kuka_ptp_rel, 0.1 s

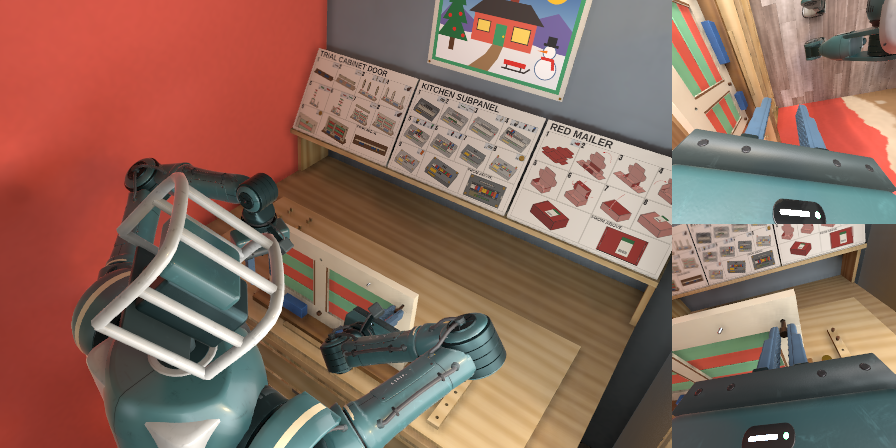R joints 108 21 -130 128 12 -92 -52, 504 -89 257, 97 0 -23, 0 -100 0, 11. L joints 112 42 -79 121 118 -103 -29, 321 136 367, -1 0 -100, -92 40 1, 36. Torso joints 430. Base. Camera -255 -505 1154, 63 49 -61, 63 -78 3

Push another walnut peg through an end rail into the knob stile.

R: PTP_REL {A1 -0.85, A2 1.00, A3 0.92, A4 -0.49, A5 -0.76, A6 0.72, A7 -1.42}
R: GRIP(0.0)
L: PTP_REL {A1 0.05, A2 -0.05, A3 0.02, A4 -0.10, A5 0.05, A6 -0.06, A7 -0.02}
